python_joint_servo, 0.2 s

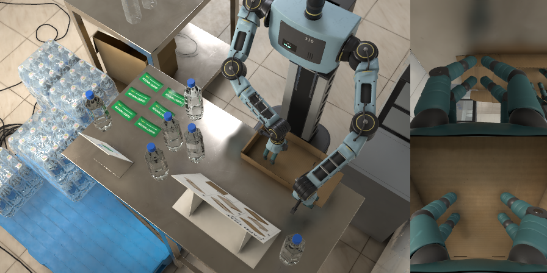R joints 60 -5 -93 68 61 -79 -103, 400 96 17, 0 0 -100, -100 1 0, 64, tips 19 -40 131, 19 40 131, -19 40 131, -19 -40 131. L joints 78 35 -92 52 -89 91 -76, 542 317 110, -25 1 -97, -4 -100 -1, 5, tips 19 11 131, 19 -11 131, -19 -10 131, -19 11 131. Torso joints 816. Base. Camera 1236 439 1840, -35 -31 -88, -59 81 -5
right.servo_j([1.044, -0.082, -1.615, 1.186, 1.071, -1.385, -1.800])
right.gripper.move(0.064)
right.move_thumb(0.019, -0.040, 0.131)
right.move_index(0.019, 0.040, 0.131)
right.move_middle(-0.019, 0.040, 0.131)
right.move_ring(-0.019, -0.040, 0.131)
left.servo_j([1.360, 0.617, -1.603, 0.901, -1.554, 1.586, -1.323])
left.gripper.move(0.005)
left.move_thumb(0.019, 0.011, 0.131)
left.move_index(0.019, -0.011, 0.131)
left.move_middle(-0.019, -0.010, 0.131)
left.move_ring(-0.019, 0.011, 0.131)
torso.move(0.816)
base.move(0.000, 0.000, 0.000)

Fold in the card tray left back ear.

right.servo_j([1.030, -0.090, -1.622, 1.158, 1.068, -1.368, -1.810])
right.gripper.move(0.065)
right.move_thumb(0.018, -0.040, 0.131)
right.move_index(0.019, 0.041, 0.131)
right.move_middle(-0.019, 0.039, 0.132)
right.move_ring(-0.019, -0.041, 0.131)
left.servo_j([1.360, 0.610, -1.603, 0.887, -1.554, 1.588, -1.330])
left.gripper.move(0.006)
left.move_thumb(0.019, 0.012, 0.131)
left.move_index(0.019, -0.012, 0.131)
left.move_middle(-0.019, -0.011, 0.131)
left.move_ring(-0.019, 0.011, 0.132)
torso.move(0.815)
